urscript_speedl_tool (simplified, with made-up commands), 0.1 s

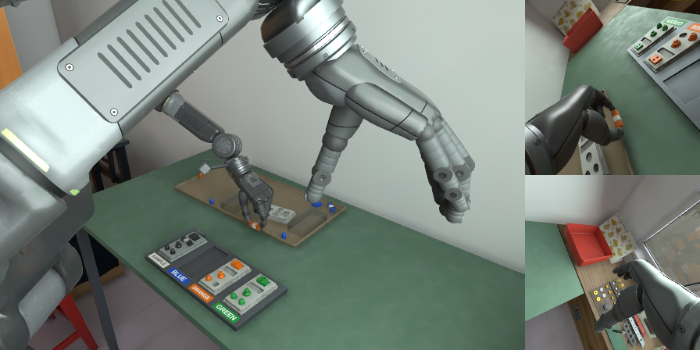R 100 189 333, 0 100 0, 99 0 -14, 96, tips 15 -12 123, 21 106 124, 4 106 125, -13 107 122, -28 104 102. L -39 621 954, 2 100 -2, -73 3 68, 22, tips 15 -20 125, 16 -71 125, 7 -43 68, -9 -40 60, -21 -39 55. Base. Camera 661, -1 45 89, 100 3 0

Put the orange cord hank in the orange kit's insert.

right: speedl(in_tool([-0.001, -0.003, -0.001, 0.00, 0.00, 0.00]), a=5)
right: rq_move(0)
right: set_thumb([0.000, 0.000, 0.000])
right: set_index([0.000, 0.000, 0.000])
right: set_middle([0.000, 0.000, 0.000])
right: set_ring([0.000, 0.000, 0.000])
right: set_little([0.000, 0.000, 0.000])
left: speedl(in_tool([0.173, -0.079, -0.098, 0.11, 0.24, 0.00]), a=5)
left: rq_move(234)
left: set_thumb([0.000, 0.000, 0.000])
left: set_index([0.000, 0.000, 0.000])
left: set_middle([0.000, 0.000, -0.010])
left: set_ring([0.001, -0.004, -0.014])
left: set_little([-0.001, -0.005, -0.010])
set_base([0.000, 0.000, 0.00])
